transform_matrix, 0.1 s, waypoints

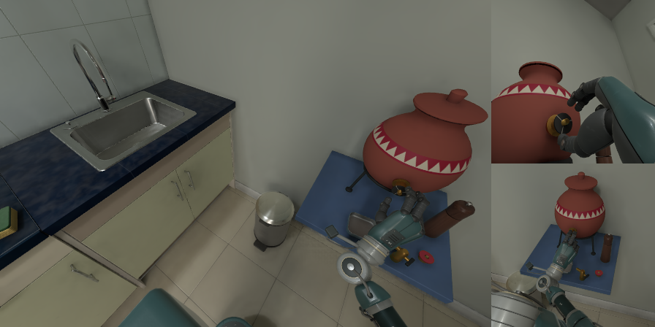R 588 -125 173, 100 0 0, 0 -41 91, 46, tips 15 17 124, 24 77 126, 6 77 125, -10 40 66, -22 39 59. Base. Camera 119 43 597, 58 40 -71, 57 -82 0
matrix: 0.001 0.002 1.000 0.588 0.912 -0.411 0.000 -0.125 0.411 0.912 -0.002 0.173; gripper: 0.046; thumb: 0.015 0.017 0.124; index: 0.024 0.077 0.126; middle: 0.006 0.077 0.125; ring: -0.010 0.040 0.066; little: -0.022 0.039 0.059
base: 0.000 0.000 0.000

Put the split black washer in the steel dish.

matrix: 0.006 0.010 1.000 0.606 0.909 -0.417 -0.002 -0.126 0.417 0.909 -0.011 0.173; thumb: 0.015 0.016 0.124; little: -0.021 0.039 0.060
